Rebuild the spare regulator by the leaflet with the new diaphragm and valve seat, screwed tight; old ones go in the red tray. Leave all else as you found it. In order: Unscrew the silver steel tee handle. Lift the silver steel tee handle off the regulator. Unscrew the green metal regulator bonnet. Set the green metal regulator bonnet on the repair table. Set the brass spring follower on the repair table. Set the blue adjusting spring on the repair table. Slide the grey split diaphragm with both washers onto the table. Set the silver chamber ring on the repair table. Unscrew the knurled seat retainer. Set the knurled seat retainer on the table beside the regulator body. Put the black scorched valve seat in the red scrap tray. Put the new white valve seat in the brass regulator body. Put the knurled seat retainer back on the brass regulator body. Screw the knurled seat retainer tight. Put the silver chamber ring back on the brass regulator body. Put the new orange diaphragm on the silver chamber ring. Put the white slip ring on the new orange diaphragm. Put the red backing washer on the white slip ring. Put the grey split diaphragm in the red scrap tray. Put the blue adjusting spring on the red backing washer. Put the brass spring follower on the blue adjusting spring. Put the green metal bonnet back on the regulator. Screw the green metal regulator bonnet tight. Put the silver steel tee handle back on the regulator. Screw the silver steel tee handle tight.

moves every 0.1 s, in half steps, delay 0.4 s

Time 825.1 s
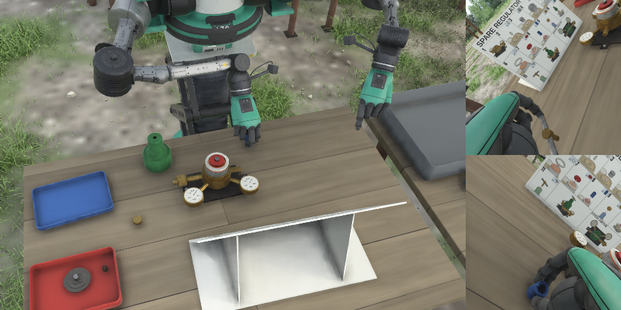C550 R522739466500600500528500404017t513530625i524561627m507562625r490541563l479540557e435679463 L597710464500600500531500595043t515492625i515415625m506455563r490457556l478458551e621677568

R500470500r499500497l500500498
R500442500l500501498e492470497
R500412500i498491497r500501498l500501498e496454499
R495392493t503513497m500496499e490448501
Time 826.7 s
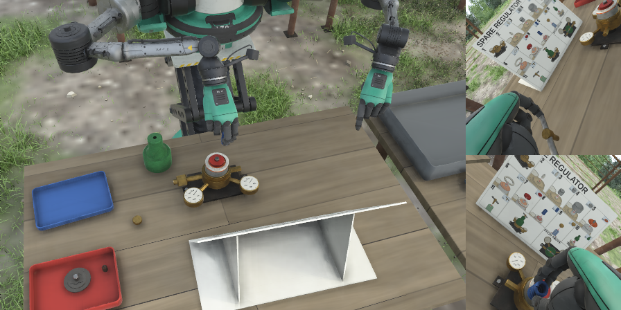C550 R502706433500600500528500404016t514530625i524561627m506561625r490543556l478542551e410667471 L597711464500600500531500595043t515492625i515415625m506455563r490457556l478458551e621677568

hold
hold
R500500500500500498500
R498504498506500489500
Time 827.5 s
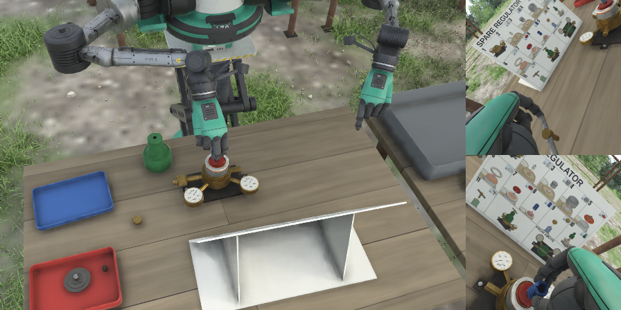C550 R499709429501600501528500404016t514530625i524561627m506561625r490543556l478542551e407669472 L597711464500600500531500595043t515492625i515415625m506455563r490457556l478458551e621677568

R502508500
R500510502
R498510502
R500500500
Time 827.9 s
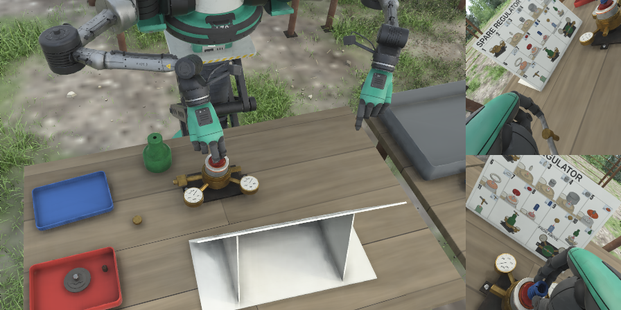C550 R499711428511599505528502404016t514530625i524561627m506561625r490543556l478542551e404671473 L597710464500600500531500595043t515492625i515415625m506455563r490457556l478458551e621677568

R500498500
hold
hold
hold
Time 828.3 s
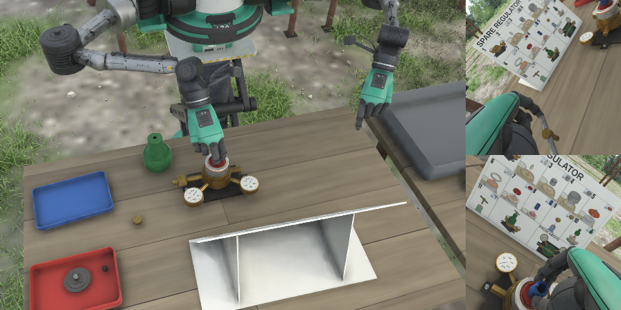C550 R499712428511599505529502404016t514530625i524561627m506561624r490543556l478542551e404671473 L597710464500600500531500595043t515492625i515415625m506455563r490457556l478458551e621677568

hold
Rt503513497m500497499
R498500500t501506499i499495499m500499500
Rt500499500i500501500m500501500
hold
Rt500499500i500502500m500502500
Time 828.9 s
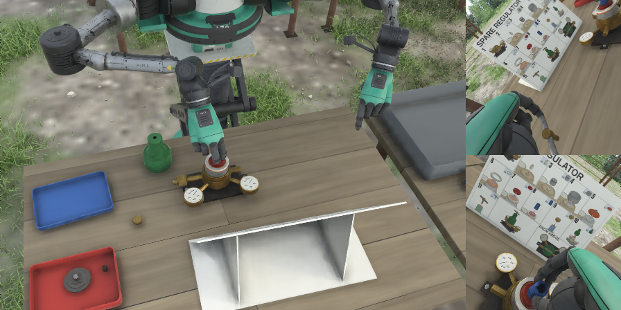C550 R499712428511599505528502404016t514530625i524561627m506561624r490543556l478542551e404671473 L597710464500600500531500595043t515492625i515415625m506455563r490457556l478458551e621677568

Rt500499500i500502500m500502500
Rt500497500i500503500m500504500
Rt501496499i499507499m500504500r500499502l500500502
Rt501498500i499505499r500498506l501498505
Rt501500500i500502499r500498504l500498503
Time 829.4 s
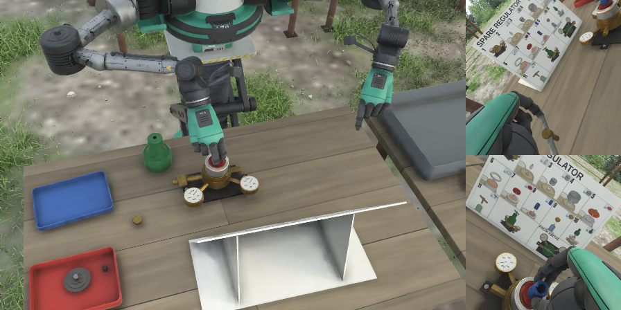C550 R499712428511599505528502404020t514528625i524563627m506563625r490543556l478542551e404671473 L597710464500600500531500595043t515492625i515415625m506455563r490457556l478458551e621677568

Rr500497504l501498505
Rr500498504
Rm501501501l501499504
Rl500500502
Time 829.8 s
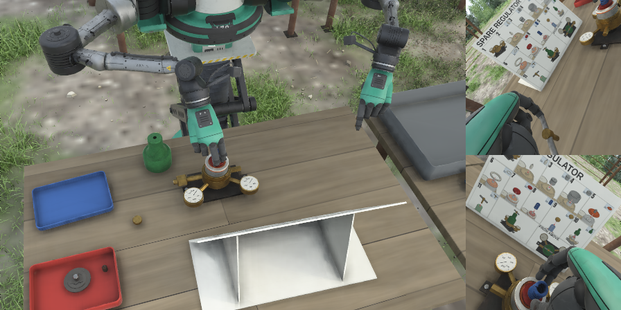C550 R499712428511599505528502404028t514525625i523569626m506567625r490542560l478541555e404671473 L597710464500600500531500595043t515492625i515415625m506455563r490457556l478458551e621677568

Rr500501502l500500501
hold
R500486500t500497500i500503500m500503500
R498468500
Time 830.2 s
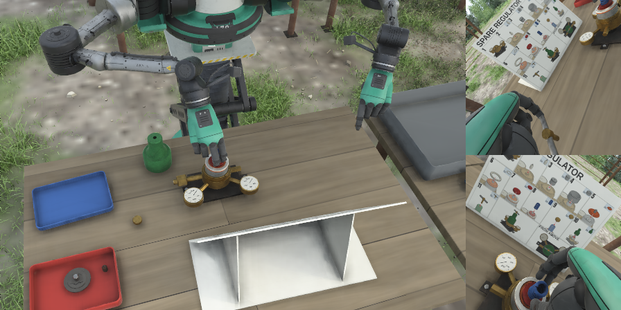C550 R499712428511599505528502404028t515526625i524568626m507568626r490539564l479539559e404671473 L597710464500600500531500595043t515492625i515415625m506455563r490457556l478458551e621677568

R476460486500500502500
R441468463499500504500
R413482447497500506500
R398494439497500506500
R392498434497500506500e457500534
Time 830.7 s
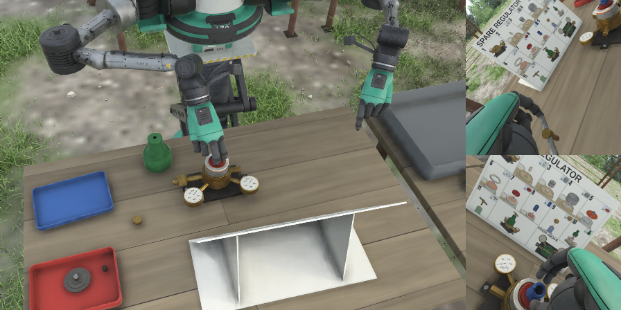C550 R498707428511599505529502404033t514523625i524571626m507571626r490540566l479539560e403670474 L597711464500600500531500595043t515492625i515415625m506455563r490457556l478458551e621677568

R392498434497500508500e465496531
R394502434495500507500e472500526
R396510436495500507500e476502523
R411542447497500506500e484512516
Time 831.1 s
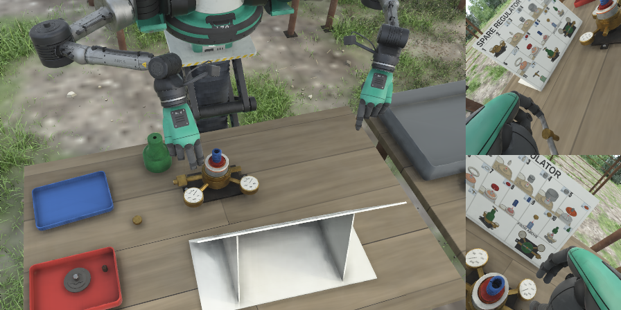C550 R479704416507600504528502404033t514523625i524571626m507571626r490540566l479539560e394670481 L597710464500600500531500595043t515492625i515415625m506455563r490457556l478458551e621677568

R433576460497500504500e488518512
R461604476e490522511
R483612491
R498596502
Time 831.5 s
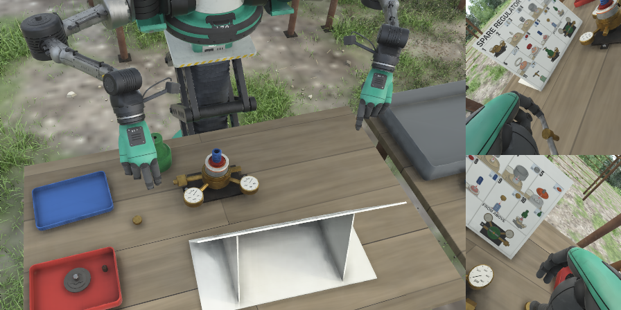C550 R456706402502600501529501404034t514523625i524571626m507571626r490540566l479539560e389671486 L597711464500600500531500595043t515492625i515415625m506455563r490457556l478458551e621677568

R502570502
R502540502
R502516502
hold
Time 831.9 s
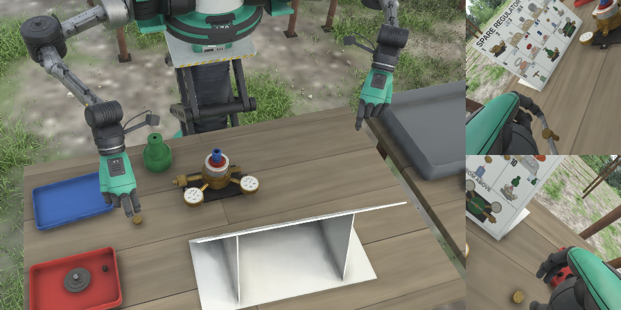C550 R448728398500600501529501404034t514523625i524571626m507571626r490540566l479539560e388676487 L597711464500600500531500595043t515492625i515415625m506455563r490457556l478458551e621677568

hold
R500502500
R502514500
R502528500
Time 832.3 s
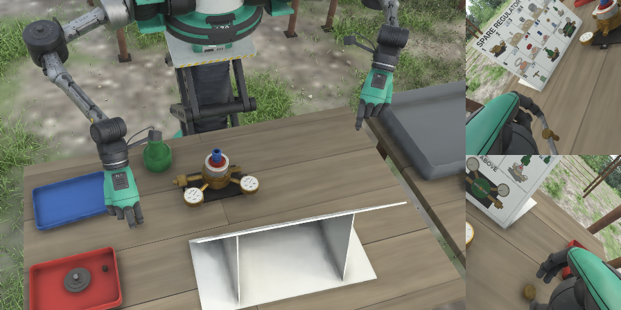C550 R449735398500600500529500404034t514523625i524571626m507571626r490540566l479539560e388677487 L597710464500600500531500595043t515492625i515415625m506455563r490457556l478458551e621677568

R502536500
R502534502
R502520502
hold
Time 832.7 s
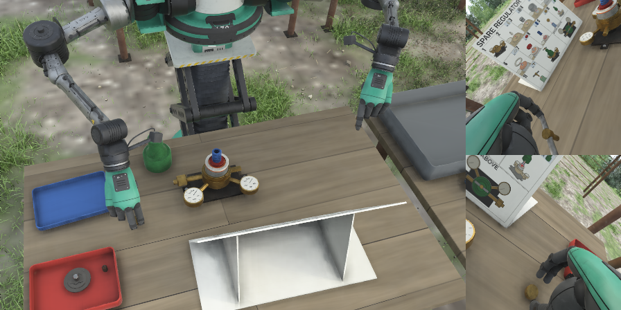C550 R449738398500600501529500404034t514523625i524571626m507571626r490540566l479539560e389678486 L597710464500600500531500595043t515492625i515415625m506455563r490457556l478458551e621677568

hold
Rt501500500
hold
Rt501507500i500494500m500495500
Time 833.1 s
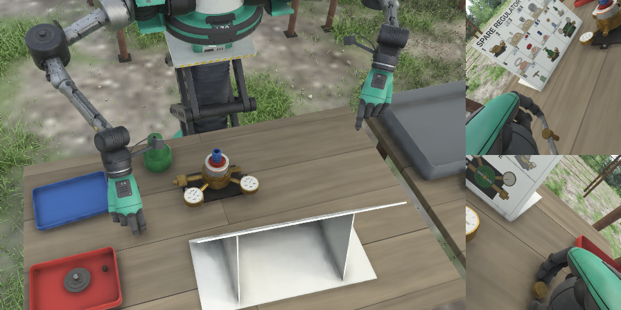C550 R449743398500600500529500404033t515523625i524571626m507571625r490540566l479539560e389679486 L597710464500600500531500595043t515492625i515415625m506455563r490457556l478458551e621677568

Rt500506500
Rt500506500i500494500m500494500
Rt500506500i500494500m500495500
Ri500494500m500495500
Rt500506500i500494500m500494500
Rt500504499i499498499m500499499
Rt500509497i499497498m499498498r500500499l500500499
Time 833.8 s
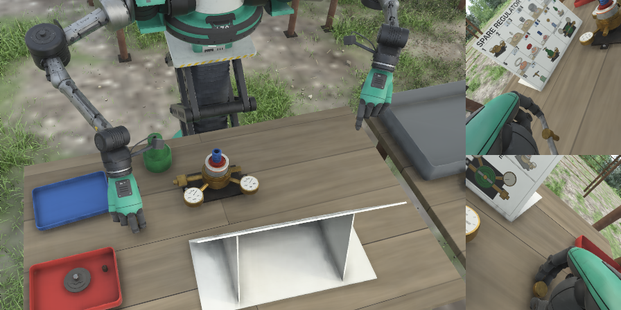C550 R449743398500600501529500404022t515528625i524565626m507565626r490540566l479539560e389679486 L597710464500600500531500595043t515492625i515415625m506455563r490457556l478458551e621677568

Rt501514496i499495498m499496498r500500497l500500497
Rt501514496i499494498m500495498l501500497
Ri499493498r500500497
Rm500494498r500500497l501501498
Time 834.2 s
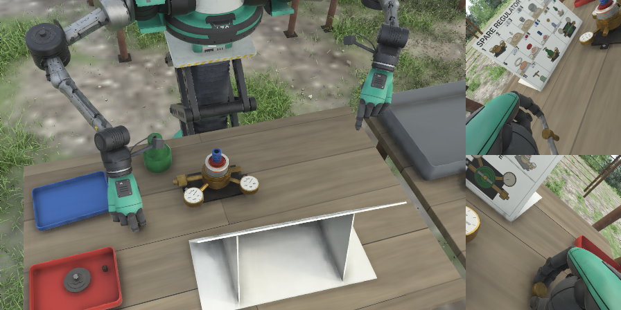C550 R449743398500600501529500404018t515529625i524561626m507563626r490540566l479539559e389679486 L597710464500600500531500595043t515492625i515415625m506455563r490457556l478458551e621677568

Rl500500498
Ri498493498r500500497l500500498
Rl500500498
R500492500r500501497l500501498
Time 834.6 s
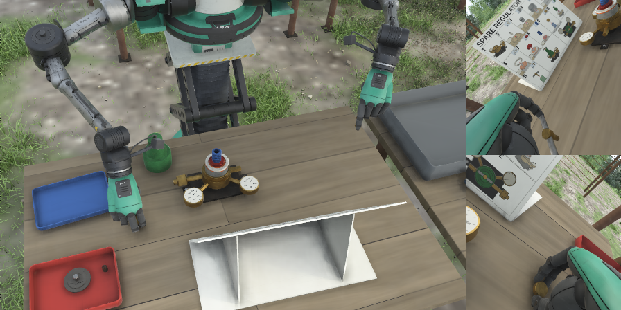C550 R449743398500600501529501404016t515531625i524562625m507563625r490540562l479539556e389679486 L597710464500600500531500595043t515492625i515415625m506455563r490457556l478458551e621677568

R500474500
R500444498
R498416498m500495498r499501499l500501498
R500396500e498470500
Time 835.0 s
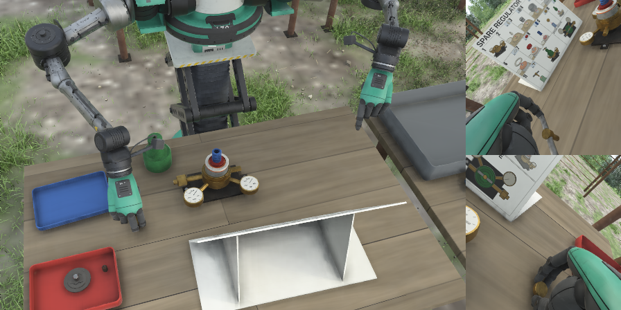C550 R449743398500600501529501404016t515531625i524562626m506562625r491540559l479540553e389679486 L597711464500600500531500595043t515492625i515415625m506455563r490457556l478458551e621677568

R502386500
R511388508r500501499
R531396521
R558418535
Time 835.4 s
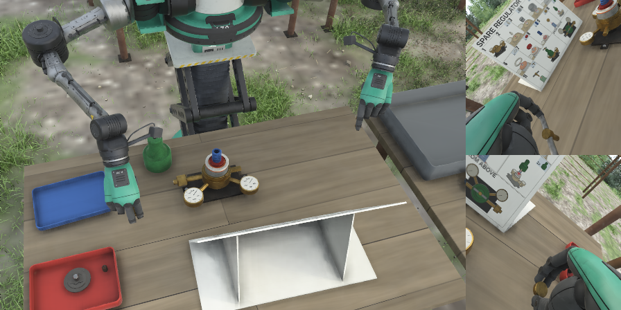C550 R449726398500600500529500404016t515531625i524562626m506562625r490542557l478541551e388675487 L597710464500600500531500595043t515492625i515415625m506455563r490457556l478458551e621677568

R580452550
R594480560e524488477
R598494563e530490472
R600498565e539492467
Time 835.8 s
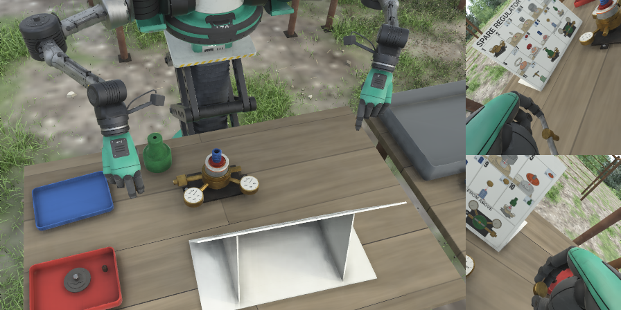C550 R456705402501600500529500404016t515531625i524562626m506562625r490542556l478541551e390670485 L597710464500600500531500595043t515492625i515415625m506455563r490457556l478458551e621677568

R600500565e546494464
R596498562e552492463
R591502558e556492464
R572504545
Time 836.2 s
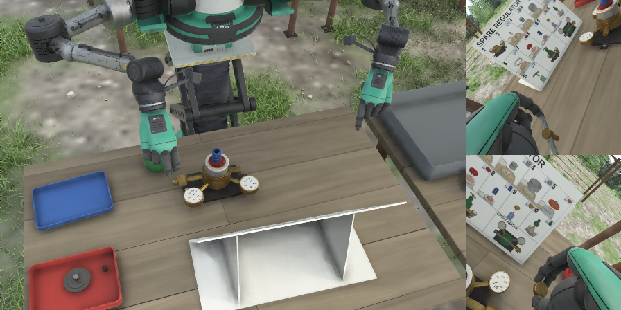C550 R477702415500600500529500404016t515531625i524562626m506562625r490542556l478541551e396669479 L597711464500600500531500595043t515492625i515415625m506455563r490457556l478458551e621677568

R544516529
R520518515
R505510507
hold
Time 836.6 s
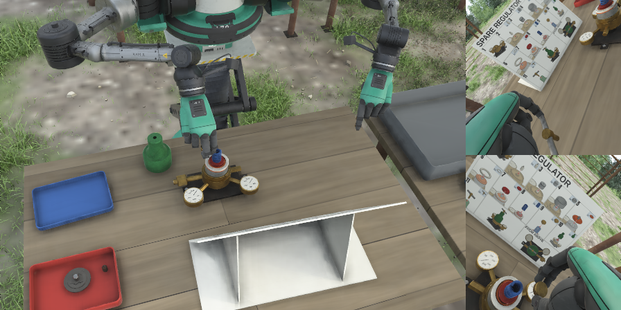C550 R496703427500600500528500404016t515531625i524562626m506562625r490542556l478541551e406667472 L597710464500600500531500595043t515492625i515415625m506455563r490457556l478458551e621676568

hold
hold
R500502498
R503504496
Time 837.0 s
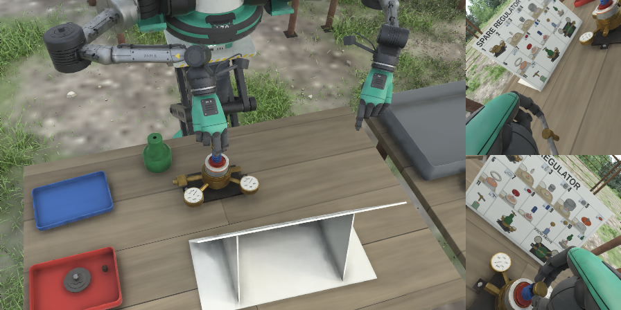C550 R498705429500600500529500404016t515531625i524562626m506562625r490542556l478541551e408668471 L597710464500600500531500595043t515492625i515415625m506455563r490457556l478458551e621676568

R503508496
R500510498
R500510500
R500510502
R500508502t503512497r500501500
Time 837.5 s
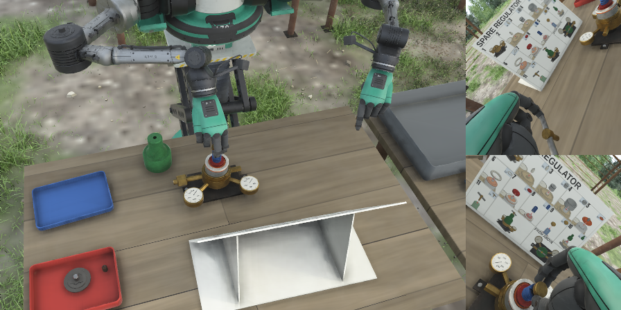C550 R499706428500600501529500404016t515531625i524562626m506562625r490542556l478541551e409668471 L597710464500600500531500595043t515492625i515415625m506455563r490457556l478458551e621676568

hold
R500498500
hold
R500500500
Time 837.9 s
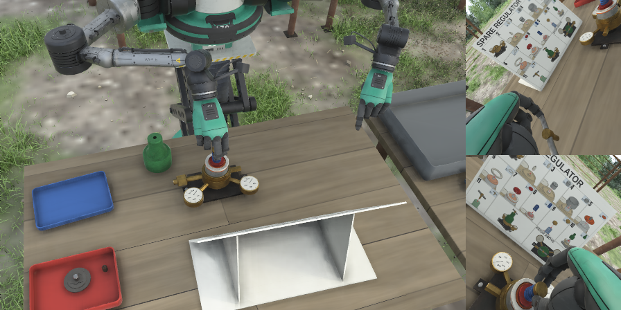C550 R499708428500600500529500404016t515531625i524561625m506562625r490543556l478541551e408669471 L597710464500600500531500595043t515492625i515415625m506455563r490457556l478458551e621676568

hold
hold
hold
Rt501506498i499496499m500497499
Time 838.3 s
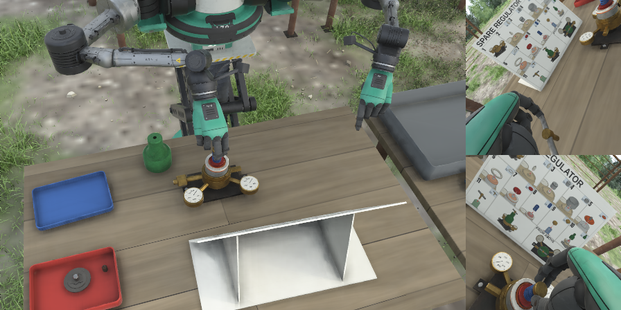C550 R499708428500600500529500404016t515531625i524562626m506562625r490543556l478541551e409669471 L597711464500600500531500595043t515492625i515415625m506455563r490457556l478458551e621676568

Rt499500500i500500501m500499500
Rt500499500i500501500m500501500
Rt500499500i500502500m500502500
Rt500498500i500502499m500503500
Rt500497500i500503500m500503500
Rt500496500i500505500m500505500r500498503l500500502
Ri500504500m500503500r500497504l500499503
Rt500499500r500498507l501498506
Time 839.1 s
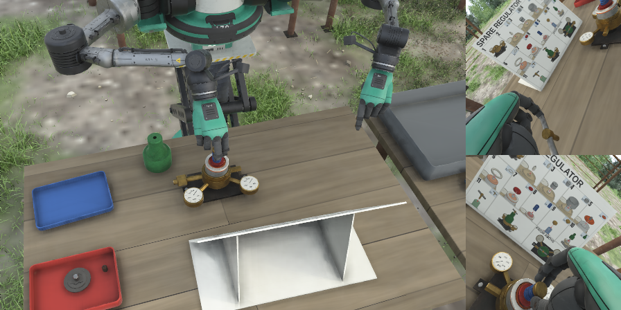C550 R499708428500600501529500404021t515528625i524564626m506564625r490543556l478541551e409669471 L597710464500600500531500595043t515492625i515415625m506455563r490457556l478458551e621676568

Rl500499504
Rr500500504l500500503
Rl500500502
Rr500500502
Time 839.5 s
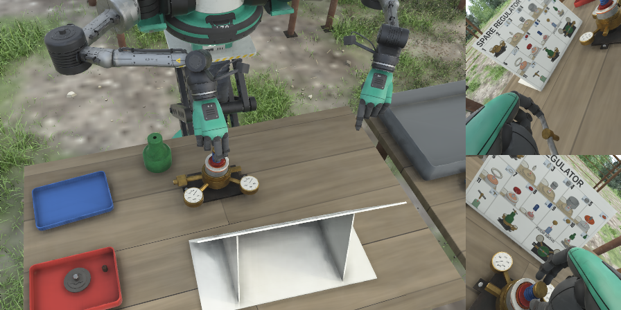C550 R499708428500600501529500404029t515525625i524568626m506568625r490540561l478540554e409669471 L597710464500600500531500595043t515492625i515415625m506455563r490457556l478458551e621676568

Rl500500502
hold
R500488500t500496500i500504500m500505500l501500501
R498470502t500491500i500510500m500510500
R485462508500486500500
R461464519500462500500
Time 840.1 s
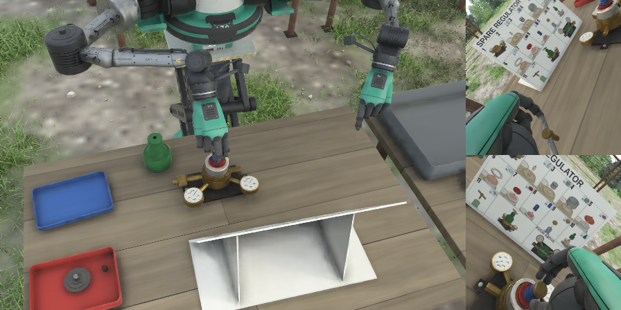C550 R499708428500600501529500404029t515525625i524569626m506568625r490540566l478540559e409669471 L597710464500600500531500595043t515492625i515415625m506455563r490457556l478458551e621676568

R433476531500436500500
R411490540500416500500
R403498544500406500500
R403498544502406498500
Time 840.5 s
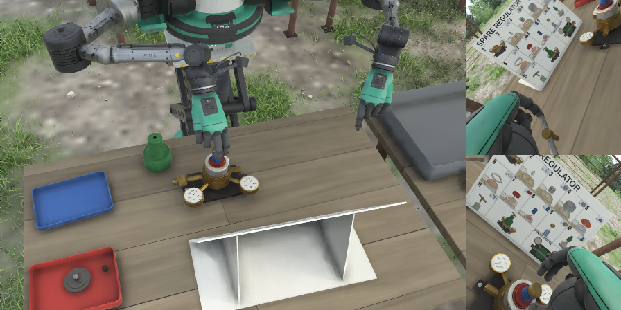C550 R497702430500600500536500407046t515517625i524578626m506578625r490540566l479540559e403668474 L597711464500600500531500595043t515492625i515415625m506455563r490457556l478458551e621676568

R409500541502406498500
R418504537502404500500
R429520530502416500500
R442548526502446498500
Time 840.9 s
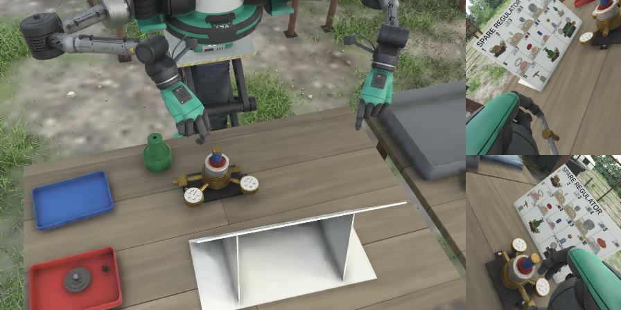C550 R478700438499600500583501445048t515516625i524579626m506578625r490540566l479540559e384670491 L597710464500600500531500595043t515492625i515415625m506455563r490457556l478458551e621676568

R459564518502474498500
R480560511502490500500
R495542503
R500520500
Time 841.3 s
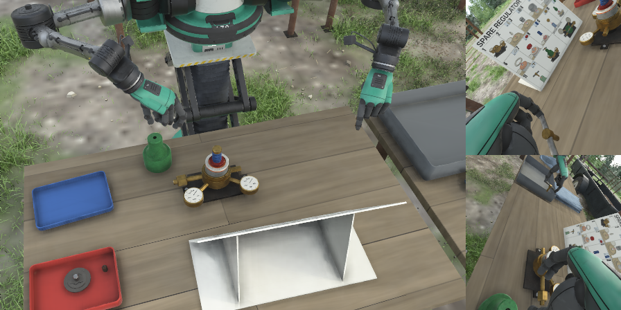C550 R462703445500600499600500504048t515516625i524579626m506578625r490540566l479540559e379672499 L597711464500600500531500595043t515492625i515415625m506455563r490457556l478458551e621676568

hold
hold
hold
R498516502
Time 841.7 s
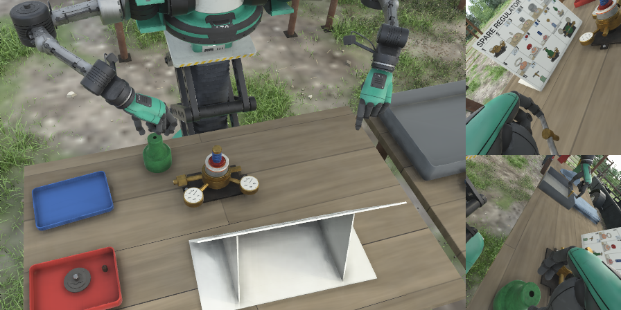C550 R458714447500600500599500512048t515516625i524579626m506578625r490540566l479540559e378673501 L597710464500600500531500595043t515492625i515415625m506455563r490457556l478458551e621676568

R498532502
R500540502
R500536502
R500522502
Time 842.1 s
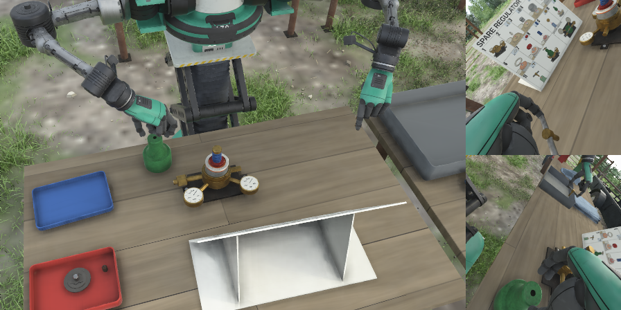C550 R458716447500600500599500512048t515516625i524579626m506578625r490540566l479540559e378673502 L597710464500600500531500595043t515492625i515415625m506455563r490457556l478458551e621676568

hold
hold
hold
Rt500508500i500494500m500495500
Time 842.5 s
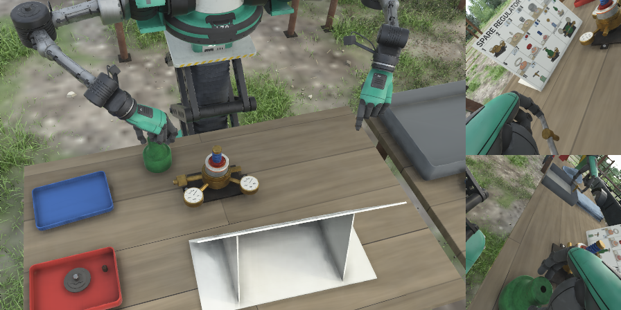C550 R458723448500600500599500511048t515516625i524579626m506578625r490540566l479540559e377674502 L597711464500600500531500595043t515492625i515415625m506455563r490457556l478458551e621676568

hold
Rt500507500i500494500m500495500
Rt500501499i500494500m500495500
Ri500494500m500495500
Rt500502500i500498500m500499500
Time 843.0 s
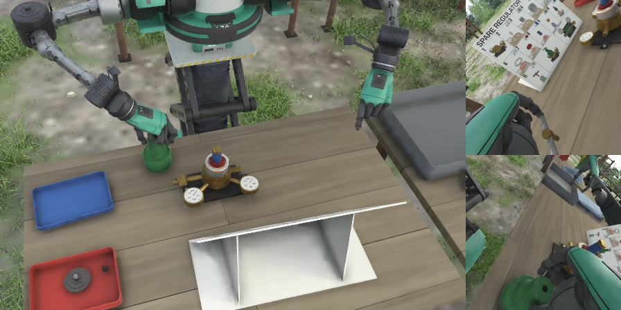C550 R458723448500600500599500511039t515520625i524574626m506575625r490540566l479540559e377673502 L597710464500600500531500595043t515492625i515415625m506455563r490457556l478458551e621676568

Rt501511498i499497499m500498499r500500499l500500499
Rt502520496i499494498m500495498r500500497l500500497
Rt502524494i499490497m500492497
Rt502521494m499491497r500500497l501500498
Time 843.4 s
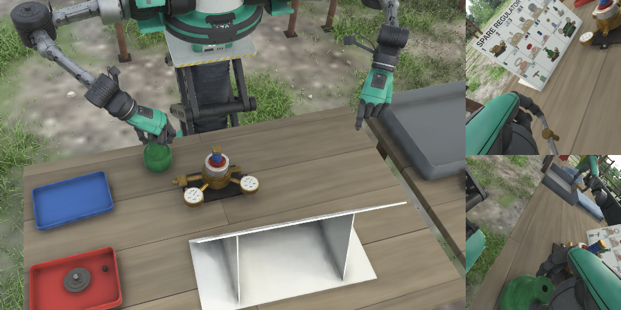C550 R458723448500600500599500512036t515520625i524570626m506571626r490540566l479540559e377674502 L597711464500600500531500595043t515492625i515415625m506455563r490457556l478458551e621676568

Rt502521494i498488497r500500497l501500498
R500498500l500500498
Rm500491497r500500497l500500498
hold
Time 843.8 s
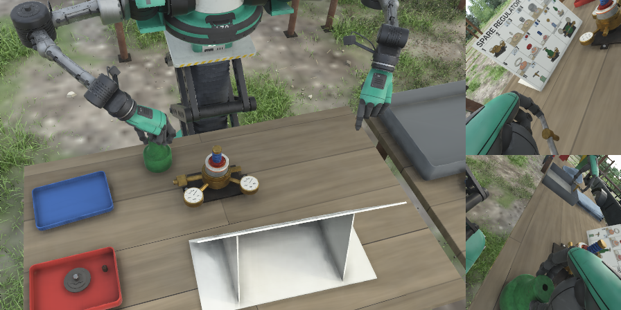C550 R457723448500600500599500511032t515523624i525571625m506571625r490540563l479540557e377674502 L597710464500600500531500595043t515492625i515415625m506455563r490457556l478458551e621676568

Rt501521495r500501497l500501498
R500488500
R500466500
R500434500r499501498l500501498
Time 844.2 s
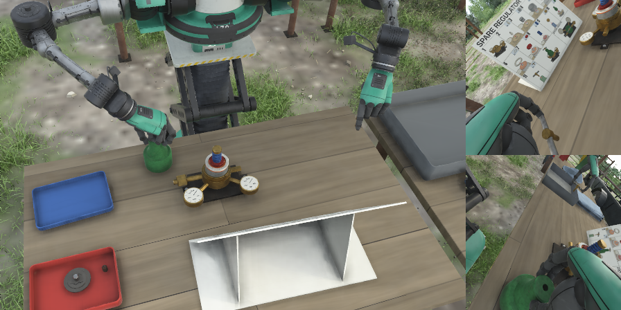C550 R457723448500600500599500512032t515524624i524571625m506571625r490540559l479540554e377674502 L597710464500600500531500595043t515492625i515415625m506455563r490457556l478458551e621676568

R500402500
R502382500e506480485
R504372499r500502499
R520378491500490500500
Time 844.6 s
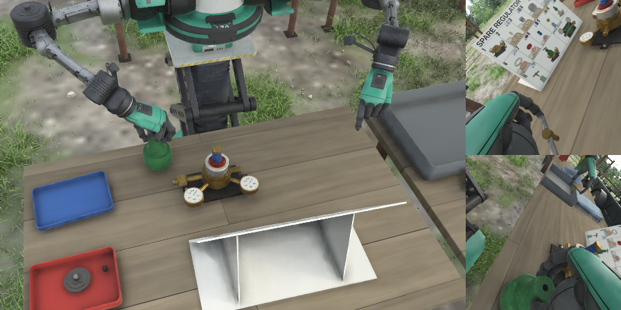C550 R457716447500600500599500511032t515523625i524571625m506571625r490541557l478541552e377673502 L597711464500600500531500595043t515492625i515415625m506455563r490457556l478458551e621676568

R550398479500472500500
R580426463500452500500e595482388
R604462450502436502500e626478383
R617490446500426502500e651480393
